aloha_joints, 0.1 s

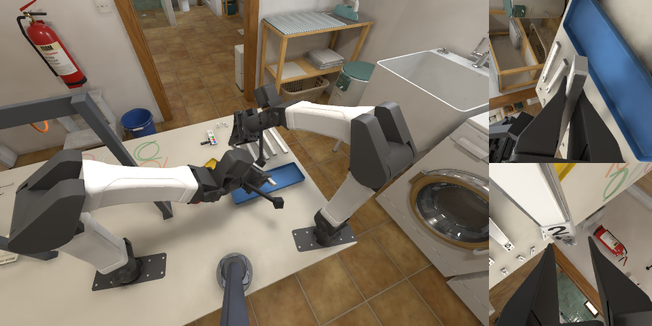R joints 23 0 116 17 62 20, 389 -57 135, 41 69 -60, -40 73 56, 36. L joints 69 5 124 -4 106 96, 236 -146 122, 54 -64 -55, -29 47 -83, 9. Camera -86 -13 638, 60 -10 -79, -17 -99 0
[1.207, 0.089, 2.159, -0.069, 1.854, 1.672, 0.12, 0.403, 0.008, 2.026, 0.291, 1.079, 0.353, 0.48]

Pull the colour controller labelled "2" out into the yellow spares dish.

[1.207, 0.089, 2.159, -0.068, 1.854, 1.672, 0.00, 0.417, 0.034, 2.029, 0.263, 1.091, 0.366, 0.48]
